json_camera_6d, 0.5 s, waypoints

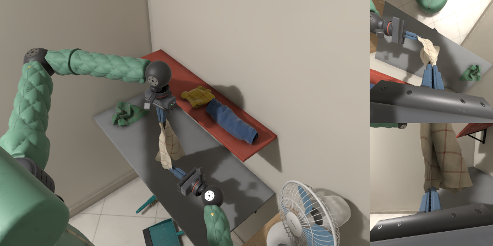R -48 195 1199, -75 -43 51, 67 -54 52, 2. L -87 -18 1094, 0 69 72, -80 -43 42, 2. Base. Camera 1164, 0 -69 -72
{"right": {"position": [-0.048, 0.195, 1.199], "rotation": [-0.048, -0.723, -0.689, 0.665, -0.538, 0.518], "gripper": 0.002}, "left": {"position": [-0.087, -0.018, 1.094], "rotation": [-0.603, 0.576, -0.552, -0.798, -0.434, 0.419], "gripper": 0.002}, "base": [0.000, 0.000, 0.000]}

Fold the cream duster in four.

{"right": {"position": [-0.046, 0.195, 1.185], "rotation": [-0.112, -0.761, -0.640, 0.672, -0.532, 0.515], "gripper": 0.000}, "left": {"position": [-0.095, -0.017, 1.099], "rotation": [-0.522, 0.578, -0.627, -0.853, -0.349, 0.389], "gripper": 0.002}, "base": [0.000, 0.000, 0.000]}
